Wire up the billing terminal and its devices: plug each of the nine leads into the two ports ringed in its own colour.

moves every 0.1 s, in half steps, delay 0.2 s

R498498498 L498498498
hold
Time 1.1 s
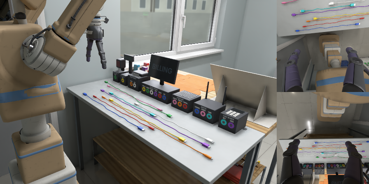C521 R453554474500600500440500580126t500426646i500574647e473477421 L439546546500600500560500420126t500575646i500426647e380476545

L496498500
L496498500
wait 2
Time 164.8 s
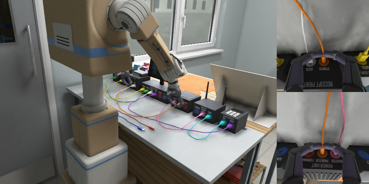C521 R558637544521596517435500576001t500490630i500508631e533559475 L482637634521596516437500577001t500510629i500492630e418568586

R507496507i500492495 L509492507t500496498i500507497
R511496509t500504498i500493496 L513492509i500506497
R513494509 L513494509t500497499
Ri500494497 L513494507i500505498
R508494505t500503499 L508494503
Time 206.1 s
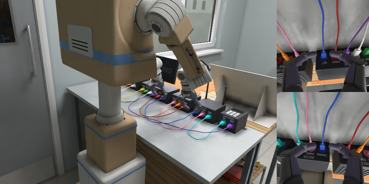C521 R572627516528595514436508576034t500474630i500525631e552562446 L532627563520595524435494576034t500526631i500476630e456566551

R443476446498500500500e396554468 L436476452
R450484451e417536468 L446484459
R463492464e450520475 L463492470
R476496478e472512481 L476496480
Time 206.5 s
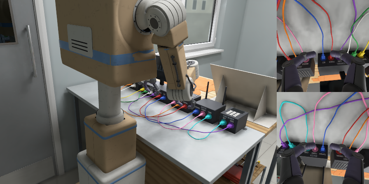C521 R560620505528595514435508576035t500473630i500525631e531573439 L519620552520595524435495576035t500527630i500475630e447574535

R487498489 L487498489
R494498495 L494498495
hold
hold
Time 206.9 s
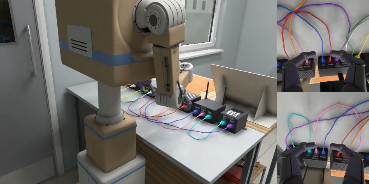C521 R555620501528595513436509576035t500473630i500525631e527575436 L515620549520595524435494576035t500527630i500475630e444575532

hold
hold
hold
hold
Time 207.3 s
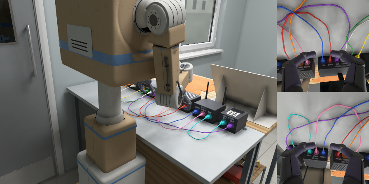C521 R555620501528595513436509576035t500473630i500525631e527575436 L514620549519595524435494576035t500527630i500475630e444575531

hold
hold
hold
hold
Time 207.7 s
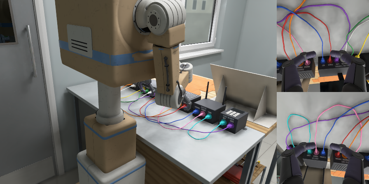C521 R555620501528595513436509576035t500473630i500525631e527575436 L514620549519595524435494576035t500527630i500475630e444575531

done
